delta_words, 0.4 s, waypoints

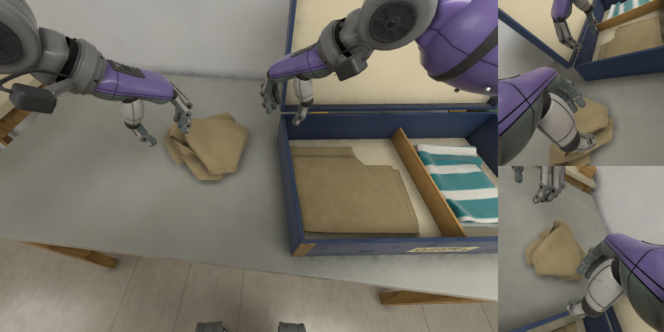R 68 276 323, 0 100 0, -78 0 63, 45, tips 14 17 124, 21 76 126, 4 77 125, -12 78 122. L -151 276 269, 0 100 0, -81 0 -59, 45, tips 15 -17 124, 21 -77 125, 4 -77 125, -12 -77 122. Base. Head 0 55. Camera 508, 0 82 57, 100 0 0

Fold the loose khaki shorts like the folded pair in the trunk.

R left 1 tipaway 0 open 1t500500500i500500500m500500500r500500500 L left 1 tipaway 0t500499500i500500500m500501500r500501500 B518562502
